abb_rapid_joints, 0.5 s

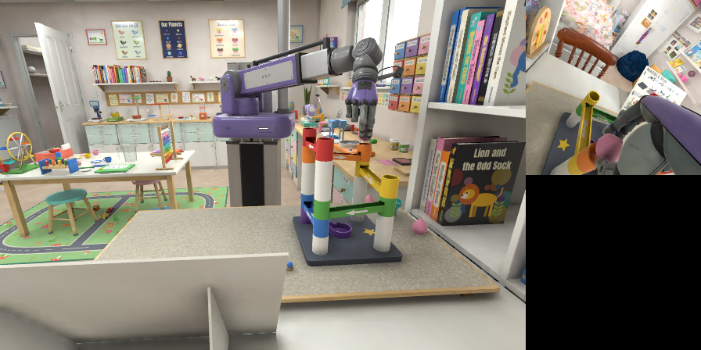R joints -54 97 85 -33 -80 65, 493 451 300, 0 0 -100, 98 -17 0, 29, tips 15 25 122, 24 69 123, 6 70 123, -8 29 64, -17 31 57. Torso joints 695. Base. Camera 1247 318 415, -94 -18 -30, -18 98 -2
MoveAbsJ [-53.9,96.8,85.1,-33.1,-80.2,64.9], vmax, fine, tool0;
g_MoveTo 29.4;
Set_thumb [15.4,24.9,121.7];
Set_index [23.8,69.1,123.1];
Set_middle [6.3,69.7,122.7];
Set_ring [-7.7,28.8,64.1];
Set_little [-17.0,31.0,56.5];
Set_torso [695.2];
Set_base [0.0,0.0,0.0];

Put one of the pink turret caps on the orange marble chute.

MoveAbsJ [-54.0,95.7,80.8,-33.2,-78.8,65.9], vmax, fine, tool0;
g_MoveTo 13.9;
Set_thumb [16.5,37.1,118.6];
Set_index [23.1,62.9,122.2];
Set_middle [6.3,63.7,120.8];
Set_ring [-8.0,28.2,63.0];
Set_little [-16.6,31.1,57.2];
Set_base [-0.1,0.2,0.0];
